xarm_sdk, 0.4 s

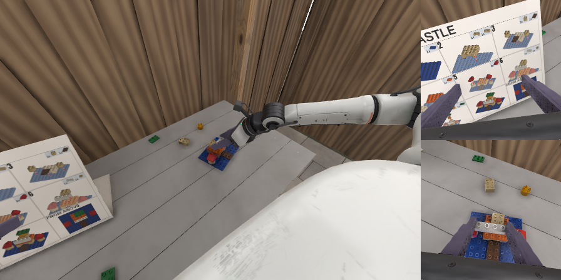R 487 -320 95, 59 27 -76, 41 -91 -1, 62. L 487 324 190, 72 -26 -64, -34 -94 0, 128. Base. Camera 137 -45 560, 58 -39 -72, -55 -83 0
right.set_servo_cartesian([487.3, -320.1, 95.4, -179.1, -40.5, 23.5])
right.set_gripper_position(414)
left.set_servo_cartesian([486.5, 324.3, 190.1, -179.9, -50.2, -20.3])
left.set_gripper_position(850)
base.move(0.0, 0.0, 0.0)

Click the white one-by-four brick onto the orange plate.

right.set_servo_cartesian([491.5, -338.5, 85.0, -179.7, -40.8, 23.2])
right.set_gripper_position(348)
left.set_servo_cartesian([486.6, 324.4, 189.9, -179.9, -50.1, -20.2])
base.move(-0.1, 0.0, 0.0)
